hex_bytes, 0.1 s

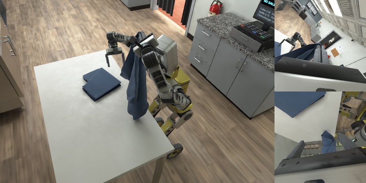R -127 891 1151, 19 77 -61, 91 11 41, 110. L 38 477 857, -16 0 99, 80 -59 12, 2. Base. Camera 1937, 2 72 70, 100 -3 0

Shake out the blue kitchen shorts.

7EA7FB8047F47F17FA000800800800800800800FFF800800800
